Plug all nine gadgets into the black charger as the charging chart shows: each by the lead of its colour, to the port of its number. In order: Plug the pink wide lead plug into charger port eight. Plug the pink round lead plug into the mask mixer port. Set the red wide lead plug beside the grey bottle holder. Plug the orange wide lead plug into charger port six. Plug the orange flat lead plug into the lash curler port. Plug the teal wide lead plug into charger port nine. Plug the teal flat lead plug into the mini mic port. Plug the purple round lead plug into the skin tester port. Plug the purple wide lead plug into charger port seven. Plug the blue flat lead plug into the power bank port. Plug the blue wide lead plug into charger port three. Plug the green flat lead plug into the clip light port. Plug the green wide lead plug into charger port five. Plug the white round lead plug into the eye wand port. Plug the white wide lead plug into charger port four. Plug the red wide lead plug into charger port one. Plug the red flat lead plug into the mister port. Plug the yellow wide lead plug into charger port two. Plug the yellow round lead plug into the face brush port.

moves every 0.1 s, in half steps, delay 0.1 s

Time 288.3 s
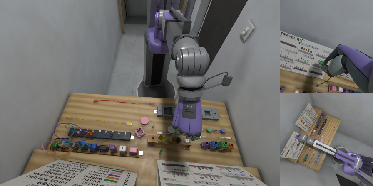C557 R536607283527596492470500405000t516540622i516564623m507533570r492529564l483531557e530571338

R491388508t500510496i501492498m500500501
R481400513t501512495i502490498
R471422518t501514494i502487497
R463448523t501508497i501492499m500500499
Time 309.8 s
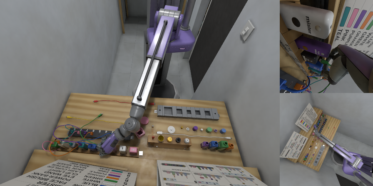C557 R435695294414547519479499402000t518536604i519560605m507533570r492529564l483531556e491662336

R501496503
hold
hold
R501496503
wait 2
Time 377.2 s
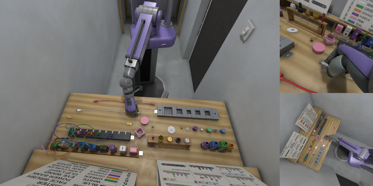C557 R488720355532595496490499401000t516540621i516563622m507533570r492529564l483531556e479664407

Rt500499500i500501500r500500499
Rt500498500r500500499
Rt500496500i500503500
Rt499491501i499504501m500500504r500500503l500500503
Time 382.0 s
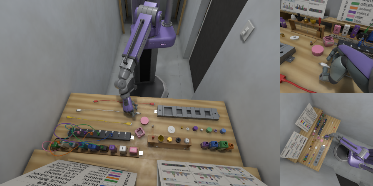C557 R487718355549587495491500400008t517528604i518567606m506536587r492532578l482533570e471666407

R499520491i500498499
R500522494t500503499i500497499m500500499r500499498l500500499
R501520498500502500500t500501501i500501500m500500501r499500500l500500501
R499516502
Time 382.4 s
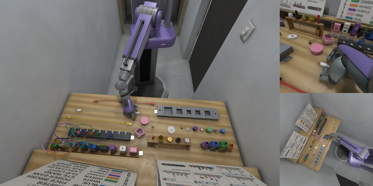C557 R487722354549587495489500401007t517528603i518565605m506536586r492531578l482532570e471670405

R499510502m500500501
hold
Ri499500500
R500502500t500504500i500496500
Rt500505500
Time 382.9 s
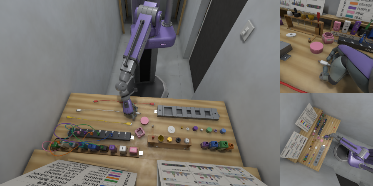C557 R486724354548587494488500401007t517529604i518566605m506536587r491531578l481532571e471671405

Ri500496500
Ri501496500
Ri501496499
Rt500502500i501496499
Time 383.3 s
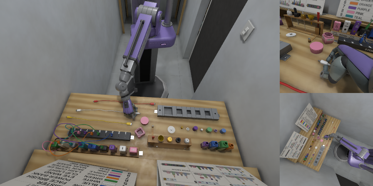C557 R486724354548587494488500401001t518533604i518562604m506536587r491531578l481532571e471672405

Rt499503500i500495499
Rt499500500i500499500l501500500
Rt500503499i501496498m500499498r501499497l501500498
Rt500506497i501493496m500498496r501499496l502499496
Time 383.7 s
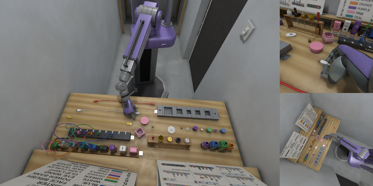C557 R486724354548587494488500401000t518535604i519559604m506536587r491531578l482532571e471672405

Rt500507497i501493496m500498496
Rm500498496r500499496l502499496
Rm500498496r500499496l502499496
Rm500498496r500499496
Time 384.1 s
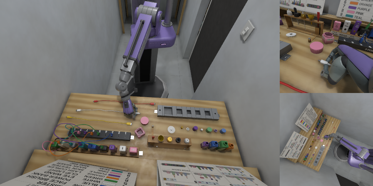C557 R486724354548587494488500401000t518536604i519558604m506534583r492530575l483531566e471672405

Rt500506497i501493496m501499496r500499496l501499496
R500492500t500509495i502490494m501499496r500499496l500500497
R500478500t500510495m500499496r500499496l500500497
R499458497t501508495i502492495m500499496r500499496l500500498
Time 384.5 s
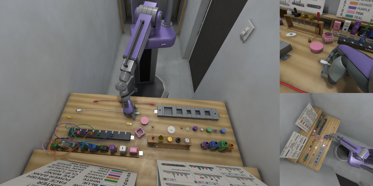C557 R486724354548587494488500401000t518536604i519558604m507532578r492529571l484530561e471671405

R497440495499500502500t501504497i501495497m500499496r500499496l500500498
R497424491501500509500t501504498m500500497r500500496l500501498
R497410489503500518500m500500497
R498400487504498533500t500505497i501493496m500501498
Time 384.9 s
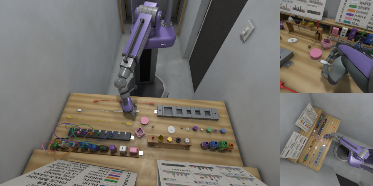C557 R486714353547588494488500401000t518536604i519558604m507531574r492528567l483530559e472660405

R502392488506498551500t500506496i501492496m500501498r500501497
R506392489508498559500t501507495i502491495m500501498
R507394492506500563500t501508495i502490494l501500500
R508396494506500563500t501509495
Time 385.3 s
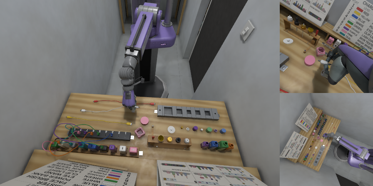C557 R485690350514599499489501401000t518536604i519558604m507532571r492529564l483531557e484637402

R512396496508498566500t501510494
R513402500508498566500i502490494
R513406504508500566500
R511418506507500561500
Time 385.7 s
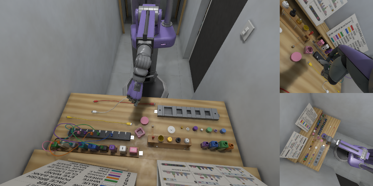C557 R485667349467594503490500401000t518536604i519558604m507532570r493529564l483531556e503620401

R510428508507500555500
R507440511508500547500
R505450510506500540500
R503458509504500531500
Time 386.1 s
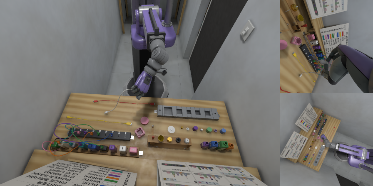C557 R486651351433574507489499401000t518537604i519558604m507533570r493529564l483531556e518614401

R501466509505500523500
R500478506504500514500t501507495i502492495
R497490501502500507500t500504497i501495497
hold
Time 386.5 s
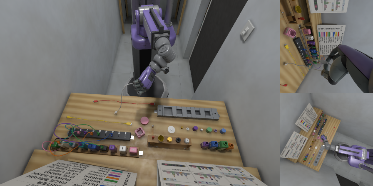C557 R487643352422561508490500401000t518537604i519558604m507533570r493529564l483531556e523612401

Rt500503498
R499500502
Rr499500499
hold
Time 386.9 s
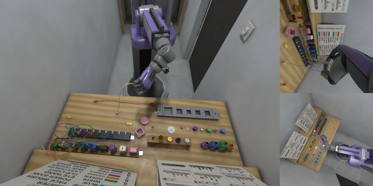C557 R486642352420560509490500401000t518536604i519559604m507533570r493529564l483531556e524612401

hold
R497490501499500502500
R493480502501500504500
R480476504
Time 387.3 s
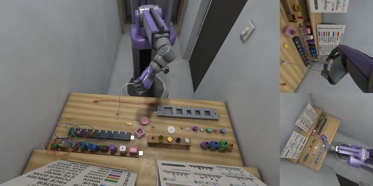C557 R486642352420560509490500401000t518536604i519559604m507533570r492529564l483531556e524612401

R463476504
R440478503
R425482503t500504497i501494497l500500501
R420488501t501505497i502493497
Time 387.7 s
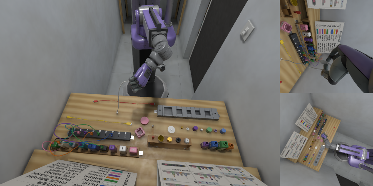C557 R481637353419558509490501401000t518536604i519559604m507533570r492529564l483531556e518608401

R420496499t501506496i502492496
R418510492t501507495i502491495
R418524485t501509495i501490494
R415540478t501510494i501489493
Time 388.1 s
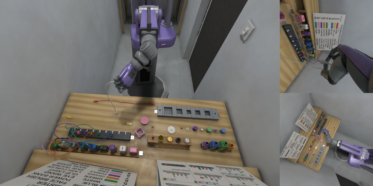C557 R462637352420559509489501401000t518536604i520558604m507533570r492529564l483531557e504608400

R415550470
R427552467
R442548466l501500500
R461538466
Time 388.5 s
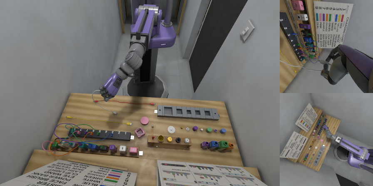C557 R444646345419558509489501401000t518536604i519558604m507533570r492529564l483531557e490616393

R478530465498498499500
R494522460498494499500
R504516449499486502500
R509514434501476503500t501506496i501493496
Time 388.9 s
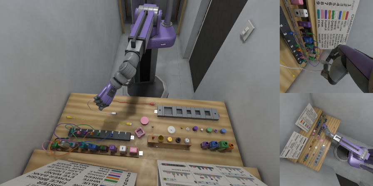C557 R438653337419559508491500400000t518536604i519558604m507533570r492529564l483531556e485621386

R512512420501468503500i501494497
R515514410501462503500i501493496
R518520407501458503500t501508495i501492495
R527530408500458500500t501509495i502490494
